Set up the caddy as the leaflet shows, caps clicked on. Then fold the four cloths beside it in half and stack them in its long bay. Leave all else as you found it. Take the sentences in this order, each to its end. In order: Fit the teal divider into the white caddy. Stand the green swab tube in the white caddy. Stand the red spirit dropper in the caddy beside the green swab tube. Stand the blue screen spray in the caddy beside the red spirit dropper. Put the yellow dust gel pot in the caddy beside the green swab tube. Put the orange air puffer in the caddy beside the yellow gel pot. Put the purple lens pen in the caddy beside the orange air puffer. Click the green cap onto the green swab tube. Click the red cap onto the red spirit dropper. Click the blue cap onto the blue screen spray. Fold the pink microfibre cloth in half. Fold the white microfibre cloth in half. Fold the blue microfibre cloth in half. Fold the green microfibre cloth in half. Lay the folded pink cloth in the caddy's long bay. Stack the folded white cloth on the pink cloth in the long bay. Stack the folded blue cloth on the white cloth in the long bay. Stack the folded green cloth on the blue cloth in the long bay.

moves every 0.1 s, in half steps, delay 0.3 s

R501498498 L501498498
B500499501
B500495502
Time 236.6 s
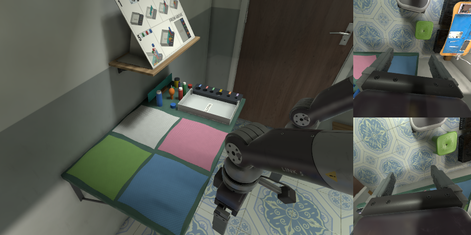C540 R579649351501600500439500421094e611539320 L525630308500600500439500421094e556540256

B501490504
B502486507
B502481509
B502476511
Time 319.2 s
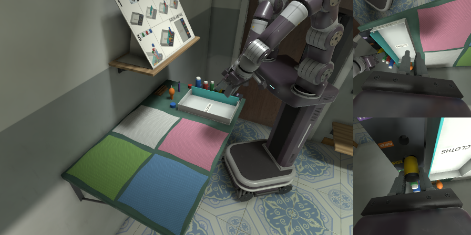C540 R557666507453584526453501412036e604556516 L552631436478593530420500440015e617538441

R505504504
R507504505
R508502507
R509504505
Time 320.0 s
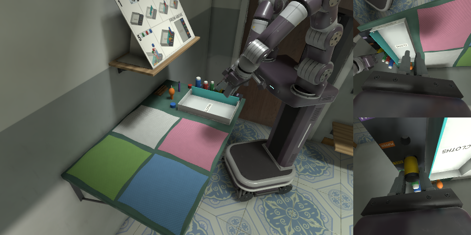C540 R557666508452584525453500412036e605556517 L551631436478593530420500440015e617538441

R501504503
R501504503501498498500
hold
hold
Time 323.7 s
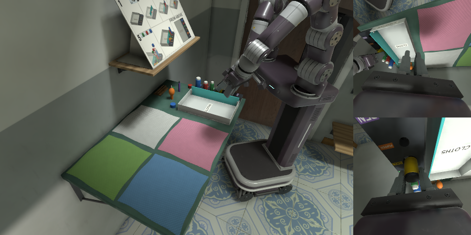C540 R557667507452584526452500412036e605556516 L551631436478593530420500440015e617538441

R497504508
R499504508
R501504509
R501504509
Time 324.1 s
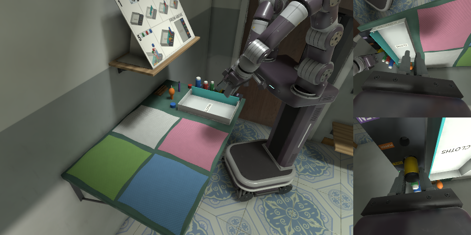C540 R557666508453584526452500412036e605556516 L551631436478593530420500440015e617538441

R501504509
R503504510
R506504508
R507504511
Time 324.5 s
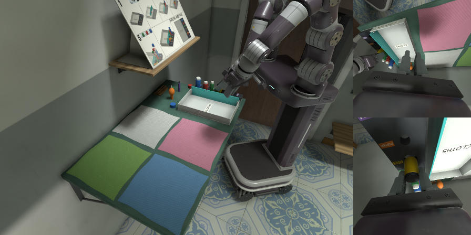C540 R557666508452584525452500412036e605556517 L551631436478593530420500440015e617538441

R507506511
R509506511
R512506513
R512504513
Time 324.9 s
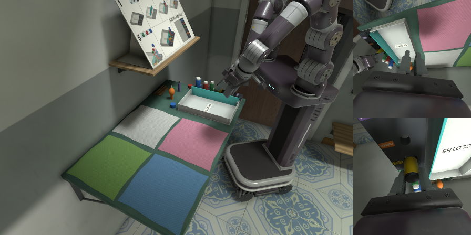C540 R557666508452584525453499412036e606556518 L551631436478593530420500440015e617538441

R509504510
R506504506503500497500
R503500503503498499500
R501498503501496498500
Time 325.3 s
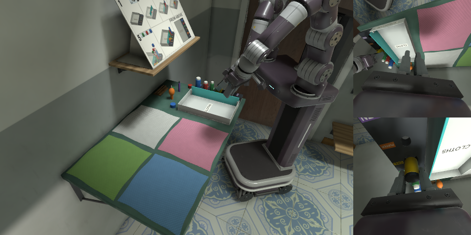C540 R557667508451584524453498412036e606556518 L551631436478593530420500440015e617538441

R502498505501496498500
R504500506
R503502503502498501500
R504504501503498499500
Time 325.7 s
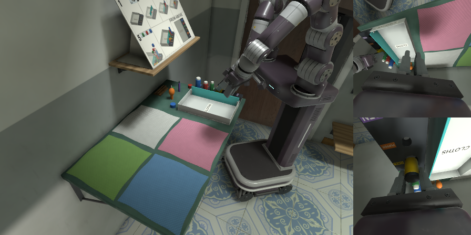C540 R558667508451584523455499411036e606556518 L551631436478593530420500440015e617538441

R502506501
R501506503501498498500
R501504503
hold
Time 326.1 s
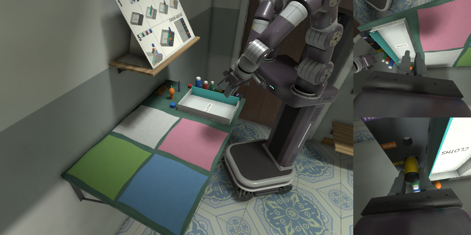C540 R558667508451584523456499410036e606556518 L551631436478593530420500440015e617538441

hold
R502504501
hold
R502502501
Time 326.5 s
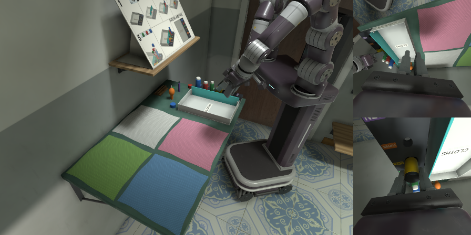C540 R558667508451584523457500410036e606556518 L551631436478593530420500440015e617538441

R504502501
R503502499
R503502497
R503502497
R501502496
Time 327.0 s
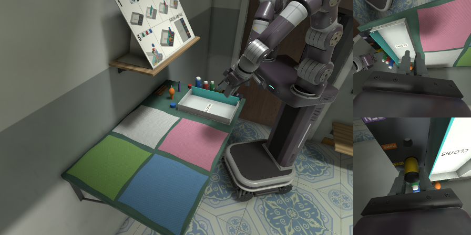C540 R558667508451584523457500410036e606556517 L551631436478593530420500440015e617538441

hold
R499502497
R496504499
hold
